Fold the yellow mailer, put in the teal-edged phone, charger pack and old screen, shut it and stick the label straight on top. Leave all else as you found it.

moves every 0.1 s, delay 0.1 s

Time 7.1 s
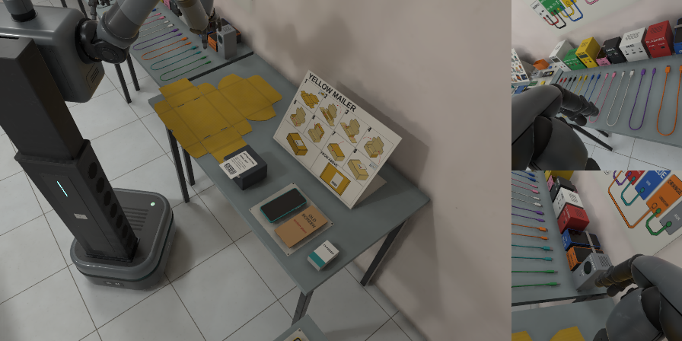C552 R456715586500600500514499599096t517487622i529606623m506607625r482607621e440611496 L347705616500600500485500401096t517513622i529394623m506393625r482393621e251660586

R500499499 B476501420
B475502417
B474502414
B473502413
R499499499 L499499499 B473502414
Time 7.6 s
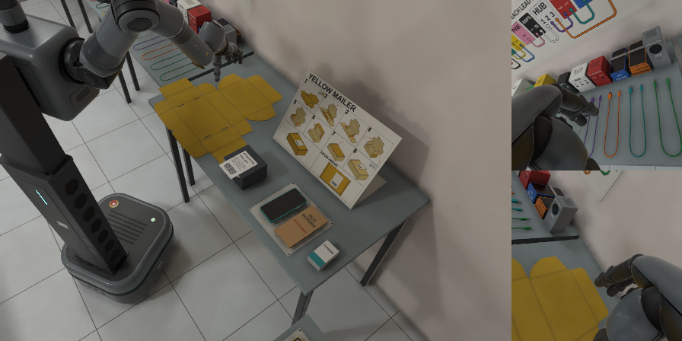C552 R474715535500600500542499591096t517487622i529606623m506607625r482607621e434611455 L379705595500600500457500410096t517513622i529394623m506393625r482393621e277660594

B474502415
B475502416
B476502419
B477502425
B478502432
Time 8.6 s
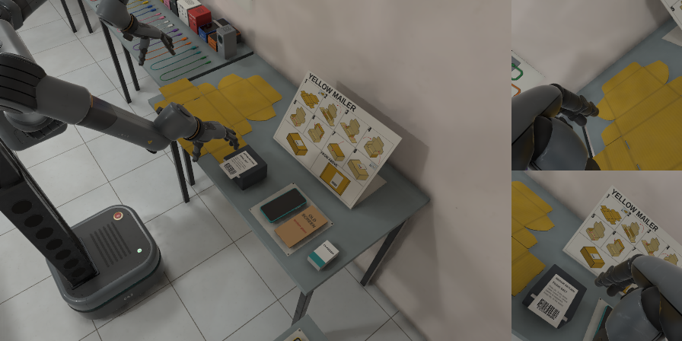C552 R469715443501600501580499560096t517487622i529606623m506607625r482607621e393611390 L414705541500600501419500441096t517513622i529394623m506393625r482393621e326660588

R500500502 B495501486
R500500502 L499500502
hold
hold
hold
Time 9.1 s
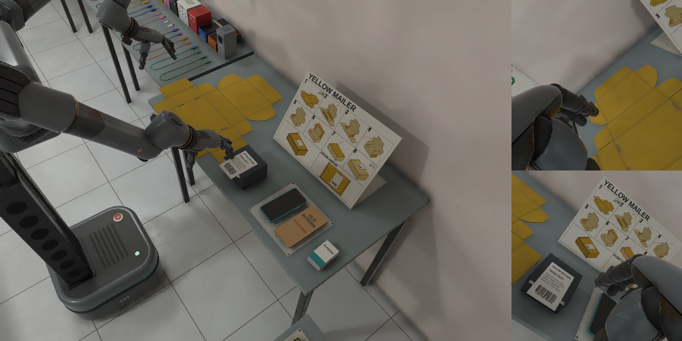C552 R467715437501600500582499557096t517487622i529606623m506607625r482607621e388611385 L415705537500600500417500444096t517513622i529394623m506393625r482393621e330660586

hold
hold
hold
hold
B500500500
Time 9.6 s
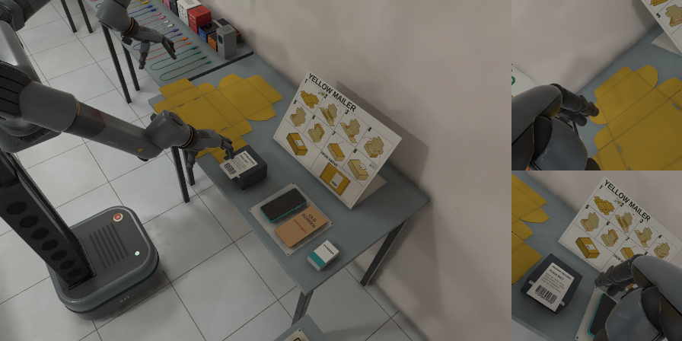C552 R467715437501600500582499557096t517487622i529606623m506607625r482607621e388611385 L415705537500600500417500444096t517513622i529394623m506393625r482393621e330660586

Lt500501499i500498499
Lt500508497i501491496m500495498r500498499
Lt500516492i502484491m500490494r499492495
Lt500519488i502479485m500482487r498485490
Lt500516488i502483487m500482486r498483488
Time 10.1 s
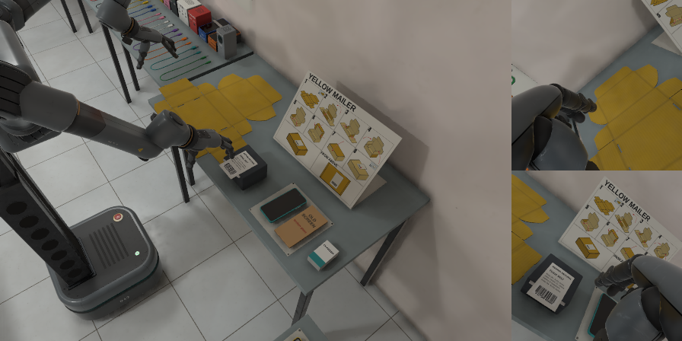C552 R467715437501600500582499557096t517487622i529606623m506607625r482607621e388611385 L415705537500600500417500444096t517525617i530384619m506386621r481388618e330660586

hold
Lt500504496i501496495m500493495r499492494
Lt500502498m500497498r499494495
hold
Rt500499499i500502499 Lr500498498
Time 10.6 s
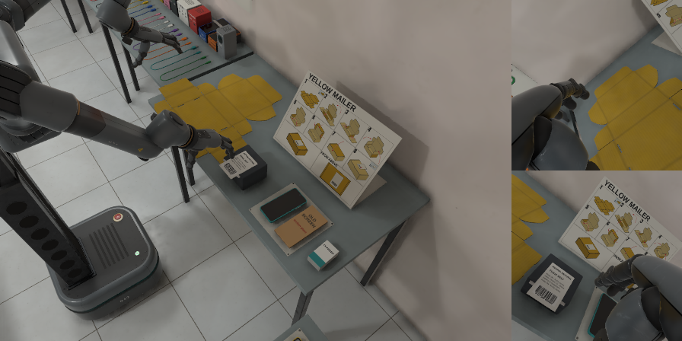C552 R467715437501600500582499557096t517487622i529606623m506607625r482607621e388611385 L415705537500600500417500444096t517537607i532371607m506369608r480370605e330660586

Rt500492497i501509496m500505498r500502499
Rt500484492i502515491m500514492r499509495
Rt500481489i502521485m500516489r498515490
Rt500484488i502516487m500515488r498517488
Ri501510490m500509492
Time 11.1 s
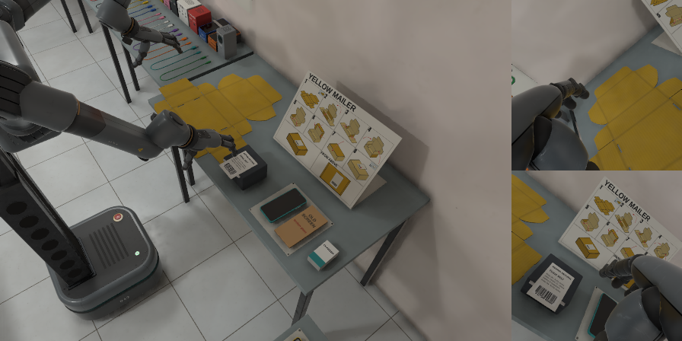C552 R467715437501600500582499557096t517470613i531623614m506621616r481618614e388611385 L415705537500600500417500444096t517537606i532371607m506369608r479369604e330660586

Rt500495495i501505495m500508494r499508494
Rt500498498r499506495
Rt500500499i500498501m500501500r500501499 Lm500501500r500501501
R500506511501499499500t500504503i499494505m500494505r501494505 Lt500494504i499506505m500506505r501506506
R501515527501497498500t500505503i499494505r501494505 Lt500491509i499511510m500512510r501512510
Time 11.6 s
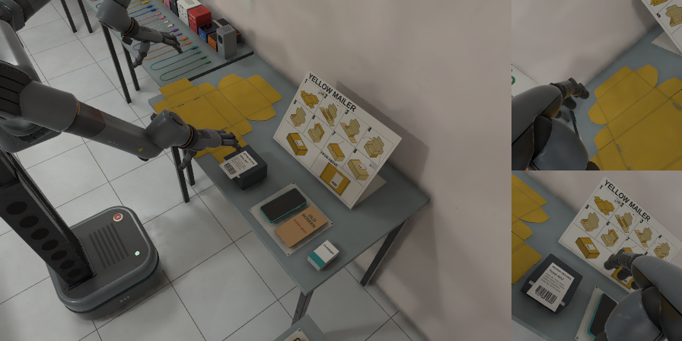C552 R467715437501600500582499557096t517463606i532628608m506630609r480629606e388611385 L415705537500600500417500444096t517537606i532371607m506370608r480370605e330660586

R502521537502496498500t500507508i499490508m500490508r501490507 Lt500488509i499511509m500512509r501513510
R502522540502496498500t500512508i499488509m500488509r501488508 Lt500488507i499512509m500512509r501514509
R501520539502497498500t500513507i499488508m500487508r501488508 Lt500489505i498514509m500512508r501513508
R501517534502497497500t500511505i499487508m500487507r501489507 Lt500493503i498514507m500512506r501512505
R502515531502497497500t500506503i499492504m500488504r501489504 Li498515505m500513503r501512503
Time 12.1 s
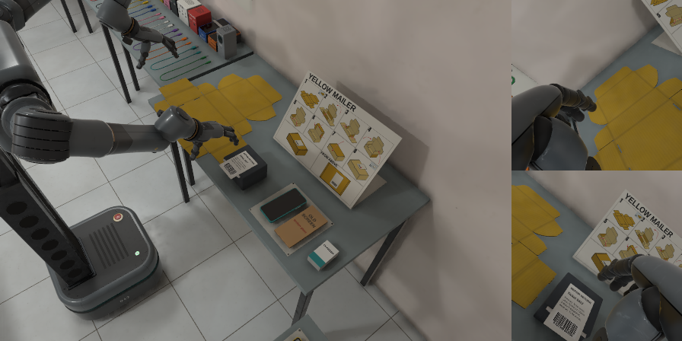C552 R467727459505600504578494563096t517480618i530611621m506611622r482611619e405636374 L415705537500600500417500444096t517518620i529392623m506391624r482392620e330660586

R502516533502497497500t500503501i499491504m500488502r501488502e518588482 Lt500498500i499511502m500512501r501511501
R501519537502497498500t500503501i499489502m500489500r501489501 Lt500496502i499508501m500511501r501512500
R500521542502496497500t500505502m500488500r501488500 Lt500493503i499510500m500512500r501511500
R500522543502495497500t500509504i499491500m500487500r501488500 Lt500490504i499512500m500512500r501511500
R500521542503495497500t500510503i499490500m500487501r501488500 Lt500489502i499511500m500512500r501512500
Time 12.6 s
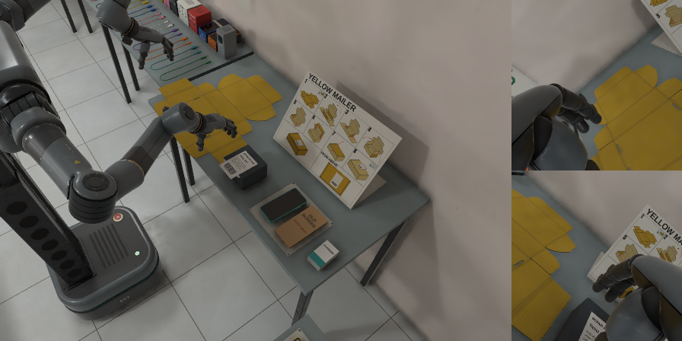C552 R468736477508599507574489566092t517486621i528596625m506594624r483594621e413673372 L415705537500600500417500444088t517512622i528409625m506408625r483409621e330660586

R500520541503496497500t500509502i499489500m500488500r501488500 Lt500492501i499511500m500512500r501512500
R500521540502496497500t500508501i499489500m500488500r501488500 Lt500490500i499511500m500512500r501512500
R500520538502496497500t500510500i499489500m500488500r501488500 Lt500489500i499512500m500512500r501511500
R501513524502498498500t500511500i499489500m500495500r501493500 Lt500488500i499505500m500505500r500505500
R500505509t500510500i499489500m500495500r500495500 Lt500489500i500505500m500505500r500504500
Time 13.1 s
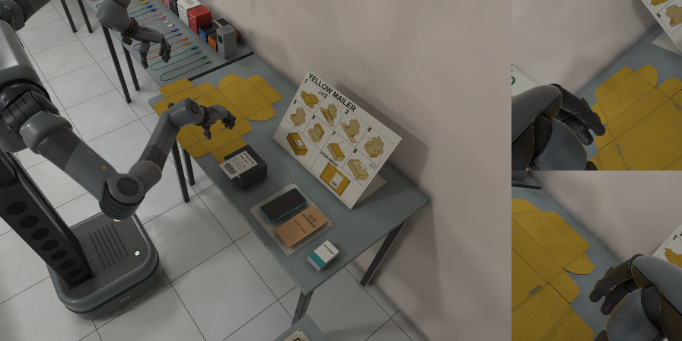C552 R469747498512599512568484571058t517502624i526579625m506574625r485575621e419696388 L415705537500600500417500444052t517496624i526427625m506427625r485427621e330660586

Rt500510500i499494500m500497500r500497500 Lt500489500
Rt500511500i500496500m500497500 Lt500488500m500502500
Rt500511500 Lt500498500i500502500m500501500
Rt500502500i500498500m500499500 Lt500491499i500506499m500503499
Rt500509498i500494498m500497499 Lt500496500i500500499m500500499
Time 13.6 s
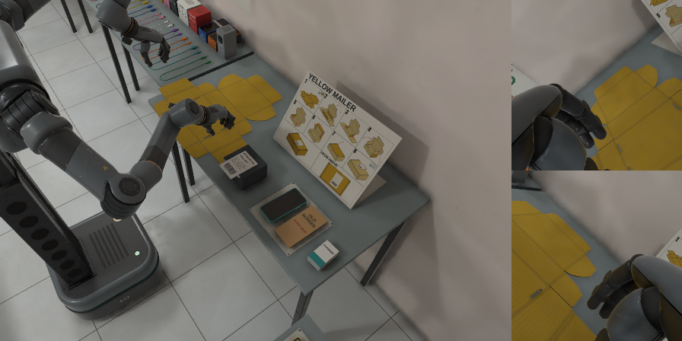C552 R469747499512598512568483571036t517518624i526570625m506570625r485571621e419698389 L415705537500600500417500444034t517481624i525432625m506431625r485430621e330660586

Rt500505500i500500499m500499500 L500500500t500494499i500501499m500501499
Rt500507499i500499500m500499500 L500501497498500499500t500498500i500497500m500498500
Rt500500501i500503501m500501500 L502503492494500499500i500498501m500499501
Rt499500500m500501500 L503504487490499498500
L505505481486499496500e499507501
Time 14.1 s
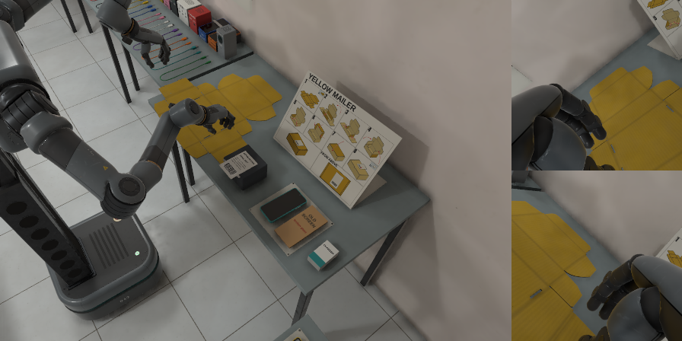C552 R469747499512598512568483571029t517523624i525569625m506569624r485571621e419698389 L416706534501600494417498444030t517476623i526430625m506430624r485430621e330661586

Ri500501500 L505507476482498496500e497510502
L506505471477497495500e496514501
L506502466472496495500e495517501
L507498463468494495500e495517501
L508493463463492495500e492521501
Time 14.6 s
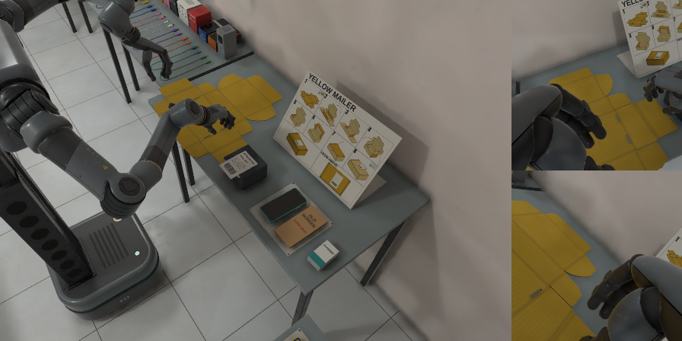C552 R469747499512598512568483571030t516523623i526570625m506570624r485571621e419698389 L420708515513585448420478444030t517476623i526430625m506430625r485430621e328669587

L509485464459490496500e491524500
L510478468455488497500e490525499
L511470474450485499500e488525499
L512463483445483501500e486528498
L513457497442482503500e485527497
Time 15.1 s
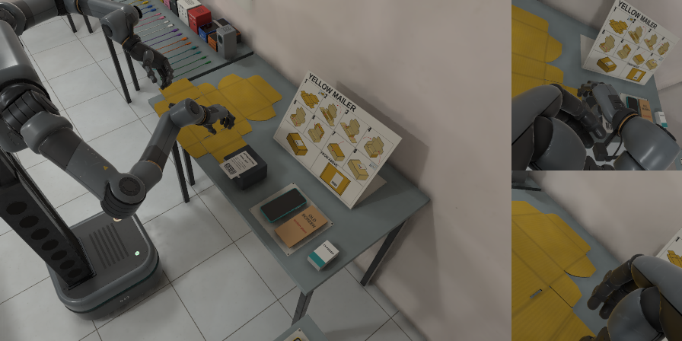C552 R469747499512598512568483571030t516523623i526570625m506570624r485571621e419698389 L426694498532524408430441460030t517476623i526430625m506430625r485430621e324679586

L514454513437481507500e483528496
L516452532429479510500e482529494
L517458553423478514500
L516471570419479516500
L513489581418480517500
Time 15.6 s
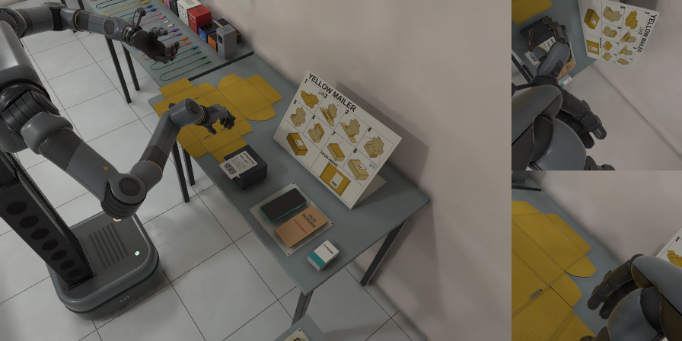C552 R469747499512598512568483571030t516523623i526570625m506570624r485571621e419698389 L436665521570433476448428546030t517476623i526430625m506430625r485430621e314697583

L509509584420481517500
L505527582423482516500e483520490
L499542575427482514500e483519489
L493554565431481512500e484518489
L488562555435480512500e485516490
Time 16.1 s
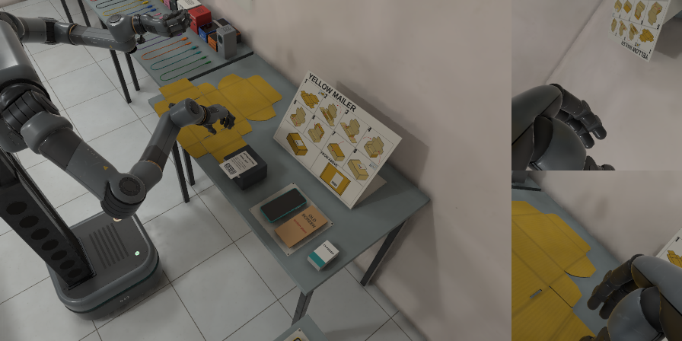C552 R469747499512598512568483571030t516523623i526570625m506570624r485571621e419698389 L439680563577485563437504578030t517476623i526430625m506430625r485430621e306705579

L483567545438478511500e486514490
L479568533444478511500e487512490
L476566522449478510500e487510491
L474562513454479510500e488509492
L474554506461480510500e490508493
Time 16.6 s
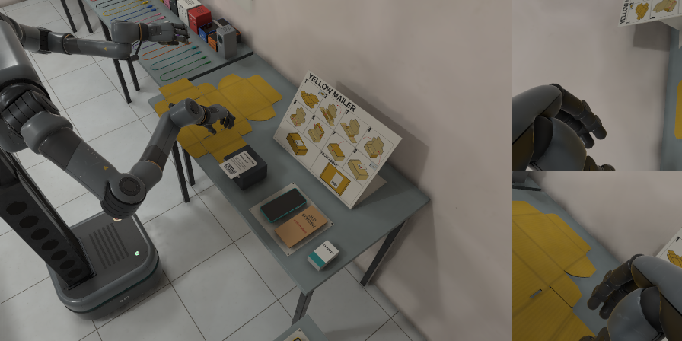C552 R469747499512598512568483571030t516523623i526570625m506570624r485571621e419698389 L427719583545570555412545514030t517476623i526430625m506430625r485430621e298712573

L474548501466481509500e491507493
L477540498471483508500e492505494
L480533496477486508500e494504495
L484525495482489507500e495503496
L488518495487492505500e496502498
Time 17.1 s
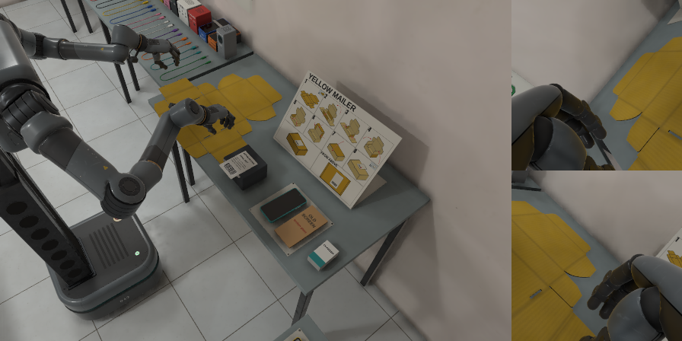C552 R469747499512598512568483571030t516523623i526570625m506570624r485571621e419698389 L414743581520597516410525465030t517476623i526430625m506430625r485430621e293716570

L492511497492495503500
L496504499
L499500500
hold
hold
R515511510503501497500t501501500r500498500 L516511511502498497500i500501500r500501500
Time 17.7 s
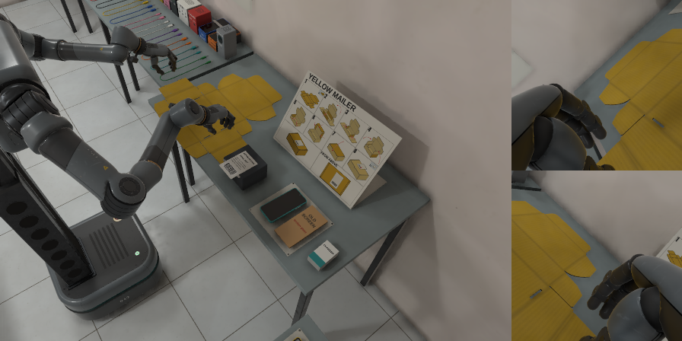C552 R469747499512598512568483571030t516523623i526570625m506570624r485571621e419698389 L411748580516598507411518457030t517476623i526430625m506430625r485430621e291717569

R530522521506503494500t501505500i500498500m500499500r500497500e500524525 L531522521504497493500t500498500i500502500m500502500r500502500
R536527526507504493500t500502500m500498500r500498500 L538526525505497491500t500497499i500503499
R537526527507503493500t500503500m500499500r500498500 L538526526505497491500t500499500i500502500m500502500r500502500
R535525526507503492500t500508498i500495499m500497499 L536525525505497491500t500498500i500502500
R533524524507504492500t500501500i500499500m500499500r500498500 L534524523505497491500t500495499i500504499m500502499r500502500
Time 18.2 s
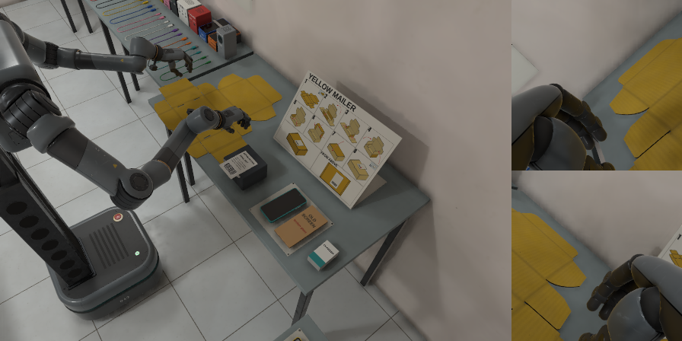C552 R486759511523595522569468565025t517527623i525568625m506568624r486568621e418709402 L428759592527595516417531454025t517474623i525433625m506432625r486432621e303722564

R526525520506503494500t500503500i500498500m500499500r500499500 L528525519504498492500t500501500i500501500m500501500
R519527515504502495500t500497501i500500501m500499501 L521526514503499494500t500497500i500502500m500502500
R510526507t500501500i500499500m500499500 L510527507t500501501i500499500m500501500
R500524501t500498500i500501500m500499500 L501525500t500498500i500501500
R492515495t500498500 L493515494501500499500t500501500i500499500
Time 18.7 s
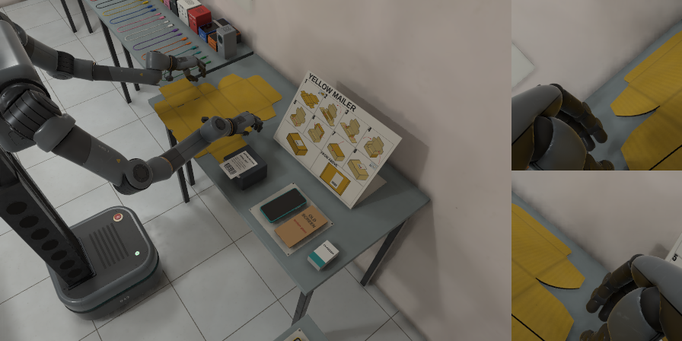C552 R497773519531591527569459559020t517530623i525565625m506566624r486566621e412721421 L439773600535591521421541454021t517472623i525435624m506434624r486434621e317726555

R487505492i500501500 L487504491
R482502491t500496501 L480502491t499505501i500499500e477506499
R476502491e488506480 L475502492t499506502e472505500
R473502491500500500500t500495501e486506480 L473502492t499507502e470505498
R473502492t500494501e485507482 L472502491e471504496
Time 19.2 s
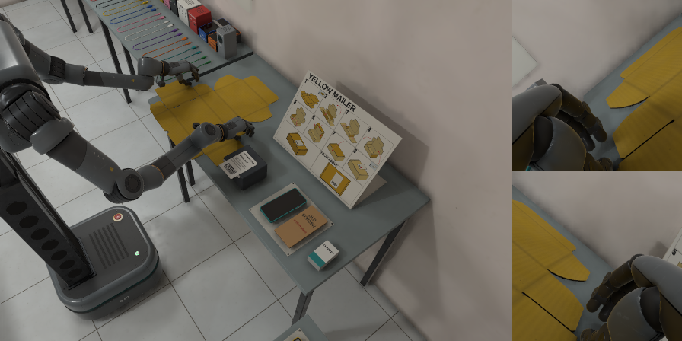C552 R486775514532591528569458559019t517531623i525566625m506566624r486566621e405726414 L429775595537591522422543454018t517469623i525434624m506434624r486434621e306730552

R473502492t500493502 L471503491t499508501e470503496
R474502492 L472503492t499508501
R474502492t500493501 L472503492t499509501
R475503493t500493501 L474503492t499509502
R484503495 L483503495
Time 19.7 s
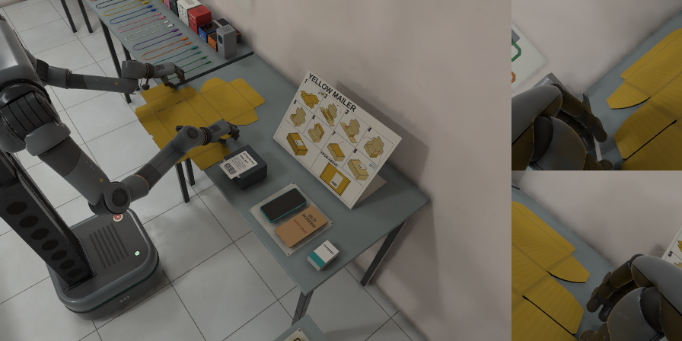C552 R473775510532591528569457559021t517529623i525566625m506566624r486566621e398728407 L415775591537590522422543454020t517471623i525434624m506434624r486434621e294731550

Rt500493501 L493504499t499509502
R500503500t499493501
hold
R500500500 L500504501t499511500i500497500m500497500r500497500
R500484499 L500501500t499515500i501494500m500493500r499494500
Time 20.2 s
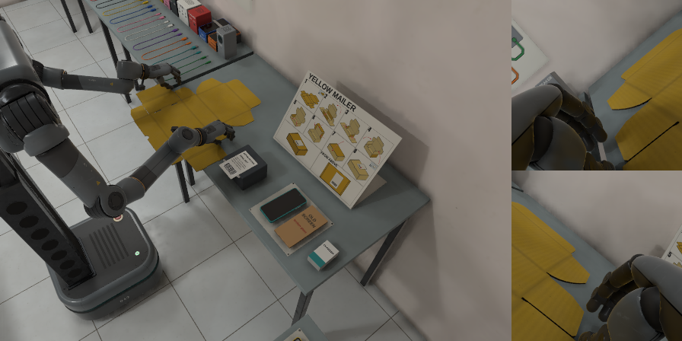C552 R471775510532591528569458559022t517527624i525566625m506566624r486566621e395729405 L413774590537590522422543454022t517472624i525434624m506434624r486434621e290731549

R496468497500499500500 L501496500t499512500i500498500m500497500r500498500
R481470487500497500500t500502500e503486471 L502492500t499516500i501494500m500494500r499494500
R464484476500495501500t501505499e489487462 L502489499i500496500m500497500r500497500
R456491471500494500500e480488459 L503487499i501491500m500492500r499491500
R455492472501494500500t500501499i500501500m500502500r500502500 L503488497500501500500t501497500i500496500m500496500r500496500
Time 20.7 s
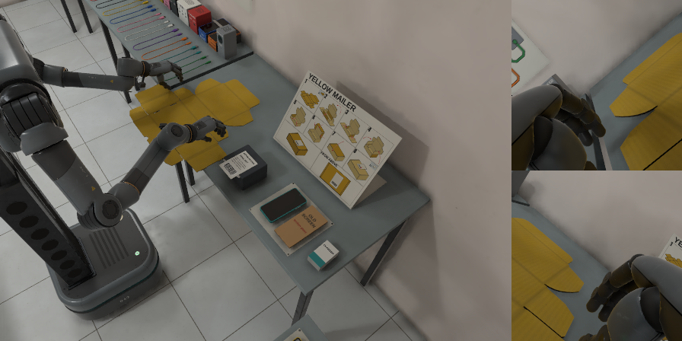C552 R460763502530591529566458563024t517525624i525567625m506566624r486566621e396724393 L414771590536591522422542454047t516490624i526426624m506426624r485426621e290730550

R455494477502494499500 L505493489499505503500t501500500i501492500m500492500r499492500
R453496483504493497500t500497500i500503500m500504500r500503500 L507497480499511507500t501498500i500496500m500496500r500496500
R450499489506493496500t500496500i500504500m500504500r500504500 L508499475499514509500t500505500i501492500m500492500r499492500
R448500493508493495500r500503500 L508499473498514509500t500501500i500498500m500498500r500498500
R447500496509493494500t500495500i501505500m500505500r500505500 L508499473498514509500t500506500i501494500m500494500r499494500e513479528
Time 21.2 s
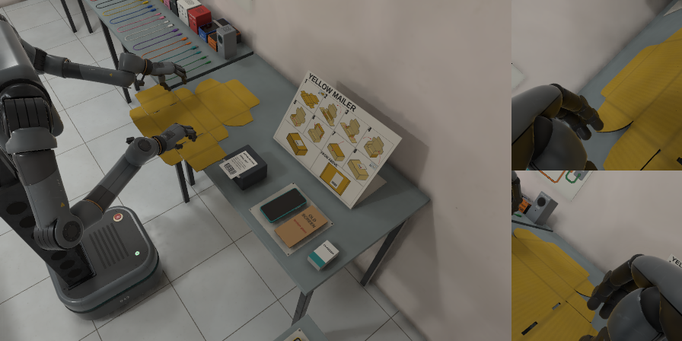C552 R434761493531587539555450567031t517523623i526570625m506570624r485571621e374721377 L417768580530594515411533468058t517491624i527416625m506416624r484416621e291725559

R447501497509493494500t500497500i500503500m500503500r500502500 L508499473498515509500t500502500i500498500m500498500r500498500e516478527
R450506499508494494500t500494500i501506500m500506500r499506500 L508500473498515510500t500507500i501493500m500493500r499493500
R456512504506495495500m500504500 L507500473498515510500t500502500i500498500m500498500r500498500
R467525513504497497500r500503500 L508499472497515509500t500507500i501494500m500493500r499493500
R479536522r500501500 L509499472498515509500t500502500i500498500m500497500r500498500
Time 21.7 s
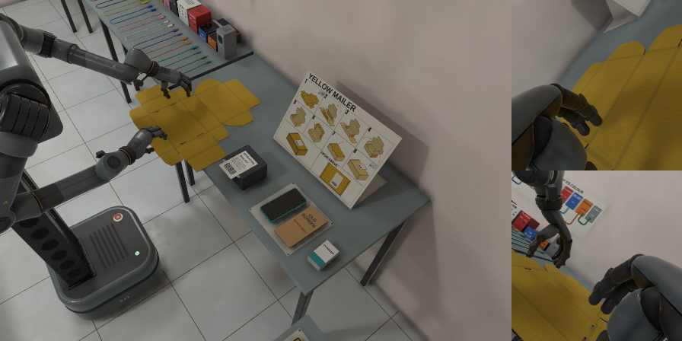C552 R408764492535577553542436565044t517517623i526577625m506577624r485577621e326721389 L421768564515599506401516494069t517496624i527410625m506410624r484410621e300714572

R489535526 L510500472498515509500t500507500i501493500m500493500r499493500
R497527526e505511526 L510502473498514509500t500502500i500497500m500498500r500498500
R507515525e519516511 L507510478498511507500t500507500i501493500m500493500r499493499
R515505523499499500500e525517505 L504519485499507505500t500508499i501493500m500491500r499492499
R512501514e517511503 L502523493
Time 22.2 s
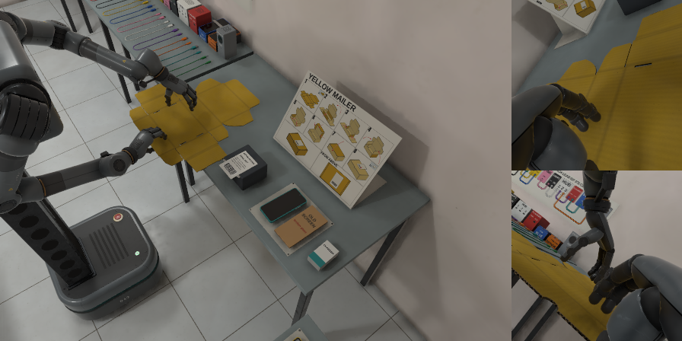C552 R407779507535576554541436564046t517516623i526578625m506578624r485578621e324727408 L425773550500600501402500519091t516507624i529399625m506400625r483400621e315708575

Re506504501 L501519498500501500500i500497500m500496500
L499511500
L497509500
hold
hold
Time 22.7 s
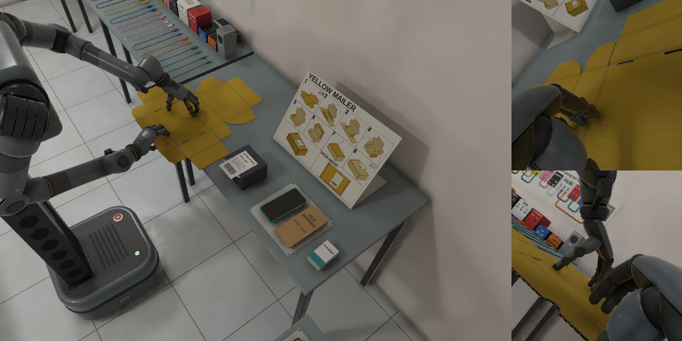C552 R408778509535577554541436565046t517516623i526578625m506578624r485578621e325728409 L426776550502600501402502520096t516510623i529398625m506395624r482397621e316710574

Lt501501500i500498499
Li500497499m500500502
R502500501
Rt500501501
hold
Li500499500
L498508500
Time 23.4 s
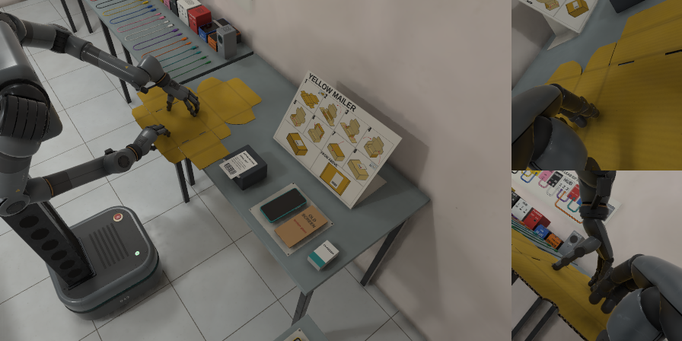C552 R408778509535577554541436565046t517515624i526578625m506578624r485578621e326728409 L426776550503600501402503520096t517511623i529396624m506396625r482397621e315710574

hold
R501493500t500502499 L498509500t500499500
R501479500499500501500 L498511500
R504471503496500503500
R511469508493500505500
R518473513490500507500t501504500e594511462 L499512500
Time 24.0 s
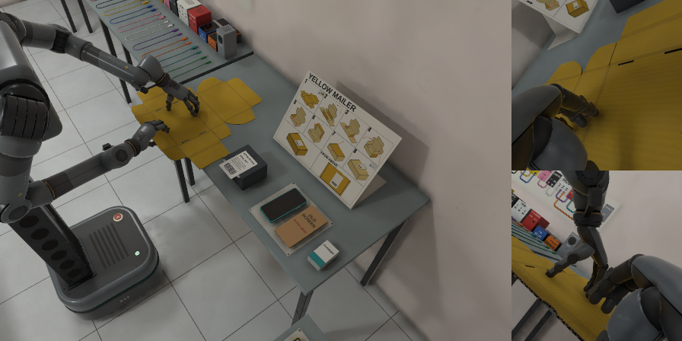C552 R408771509533579552542438566048t517514624i526578625m506578624r485578621e331729401 L426776550503600501402503520096t517511622i529396624m506396625r482397621e316710574

R524479516488500507500t500506500e599506482
R526489518488500507500t500507500e584502504 Lt501497501m500498500
R528495521489500507500t499509499e567501518
R530502522491499505500 L496512500499501503500
R530510521495499503500t499510499 Lt500498500
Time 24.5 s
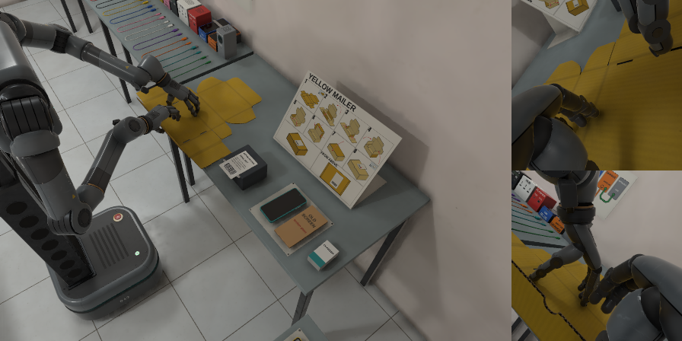C552 R419761517522591536549458576049t518512624i526578625m506578624r485578621e377732395 L426776550502600501402502519096t517510623i529396624m506395624r482397621e316710574

R524511516 L498511499
R513508508t499507500 Lm500502502
R503500498501500503500 Lt499498500
R498491487502498510500 Lt499496500
R496486480503497515500t499503500 Lm500503502
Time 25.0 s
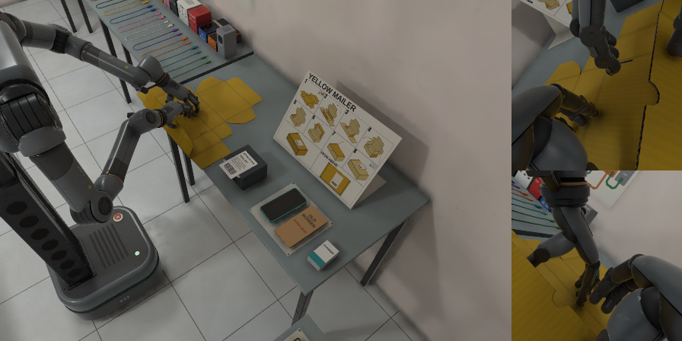C552 R427763523518593532551464578043t517518623i526578625m506578624r485578621e386732401 L426776550503600501402503519096t518509622i529396624m506394624r482397621e315710574

R495485478503497516500 L499511499t499496501
R494486477502497517500t499500500 Lt500498501m500504502
R495488475502496517500t500499500
R497490472503496517500t500496500i500501500m500501500r500501500 Lt500502500i500502500m500502501
R499493468503496517500t501495500 Lt500499501i500505502m500503501
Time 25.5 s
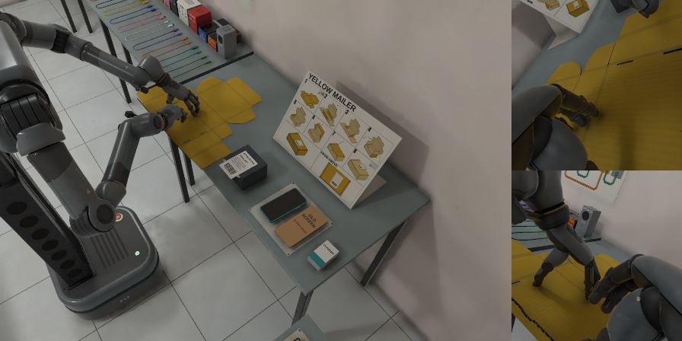C552 R422755510488592536555475580041t516520624i526578625m506578624r485578621e395720386 L426776550503600501402503519096t517508623i529396624m506395625r482397621e315710574

R499495465502496517500t500495500i500502500m500502500r500502500 Lt500488503i500507502m500505501
R499495464502496517500t500496500 Lt500492502i500504501m500504500
R499501464502499515500 Lt500495501i500501500m500503500
R497512464502504511500 Lt500498501i500498500m500502501
R494522466502507507500 Lt500499501i500498500
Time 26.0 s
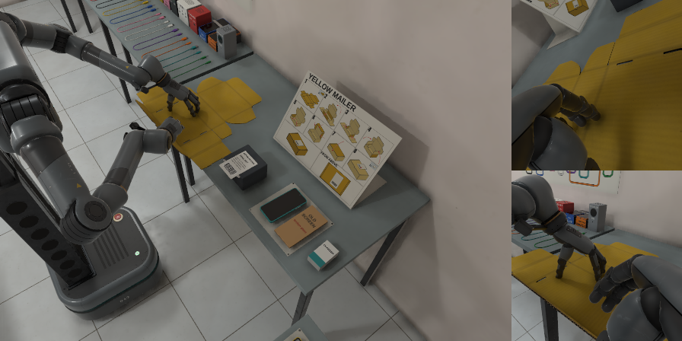C552 R419752492460583538555488583049t516514624i527580625m506580624r484580621e403693369 L426776550502600501402502519092t517507624i528401625m506395623r482397621e316710574

R492529469502508505500 Lt500501500i500498500
R495536479501507503500 Li500498499
R499543492 Li500498499m500502501
R501536500 Lt500502499
R502517502
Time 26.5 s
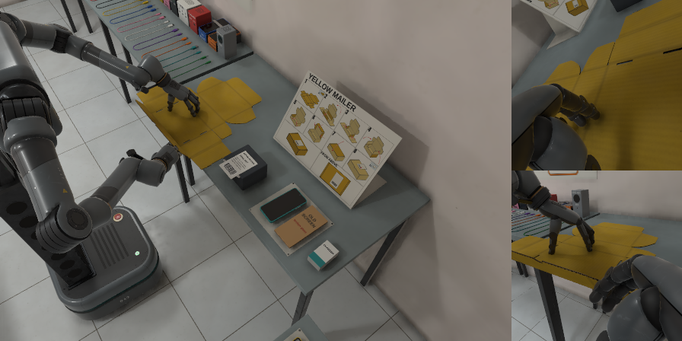C552 R416769478458578546565491576050t516514624i527580625m506580624r484580621e394693364 L426776550502600501402502519093t517507624i529399625m506395623r482397621e316710574

Li500499500
Lt500501500
hold
R507501502
R517502503499502497500
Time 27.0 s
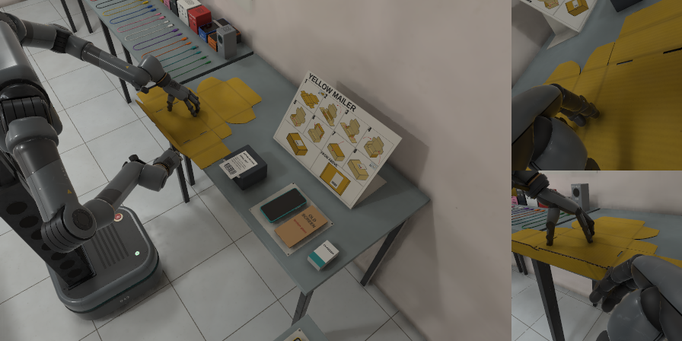C552 R417773479458578546565491576050t516514624i527580625m506580624r484580621e396695366 L426776550502600501402502519095t517508624i529397625m506395623r482397621e316710574

R524501506499503495500
R524499508499504495500 Li500499500
R522496512500505494500
R519494515500508493500 Lt500502499
R515492519500509494500
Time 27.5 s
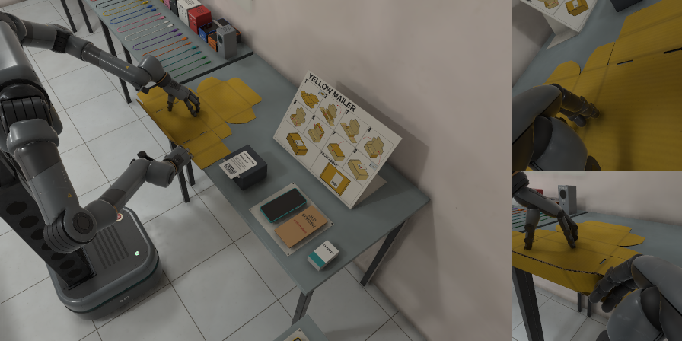C552 R429772483469582548569485571049t516514624i526579625m506580624r484580621e388707369 L426776550502600501402502519095t517508623i529397625m506395623r482397621e316710574

R511492522500510497500
R506493525500508499500
R502494526500505500500
R495495526499504499500
R488496524498505498500i500502500
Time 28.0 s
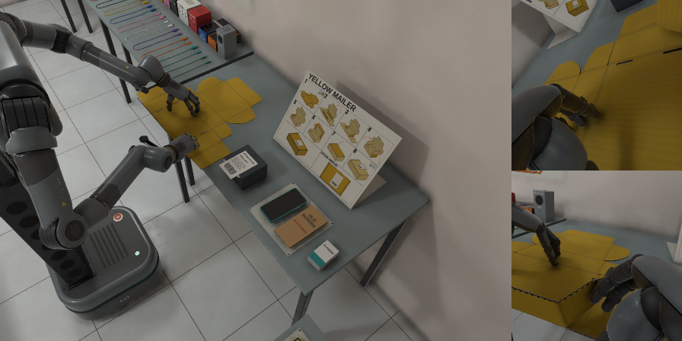C552 R432768495479583551578483560049t516514624i526579625m506580624r484580621e376724381 L426776550503600501402502519096t517508623i529397625m506395623r482397621e316710574

R483497522497506498500
R479499518496507498500
R482500515496506498500t500501500i500500501r500496500
R491501510497504499500t501507500i500496500m500498500r501494500
R497502507t501508500
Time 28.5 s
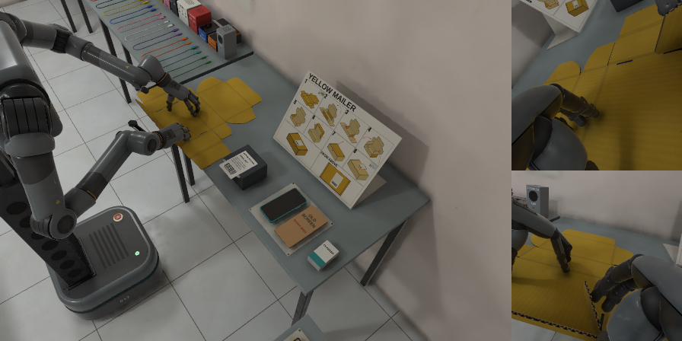C552 R424767504488587548584483552050t516514624i527581625m506580624r485579621e362732392 L426776550503600501402502519096t517508623i529397625m506395623r482397621e316710574

R499503506499501500500i500496499
R499503506498501500500t500505500i500496500m500497500r500497500
R499502506t500506499i500496500m500496500r500497500
R499502506498500500500t500507499i500495500m500496500r500497500
R499502507498501499500t501508498i500495499m500496499r500497500
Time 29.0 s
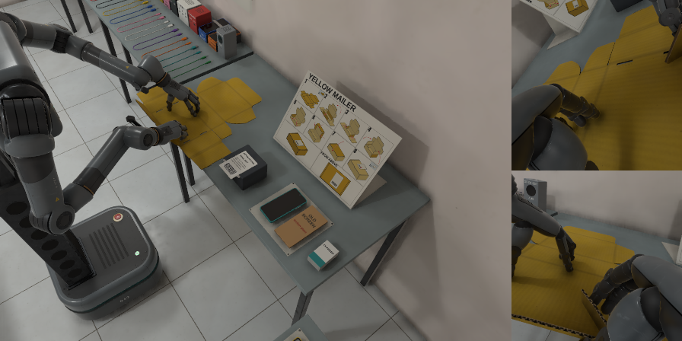C552 R422768507489588545585485551035t517523623i526574625m506575624r485572621e359734397 L426776550503600501402502520096t517509623i529397625m506395623r482397621e316710574

R499502507t501508498i500494499m500496499r500497500
R499502506498501500500t501508498i500494499m500496499r500497500
R500502507t501508499m500497500
R500502507498501500500t502508499i500495499m500497500r500498500
R500502505t502508499i500495500m500497500r500498500
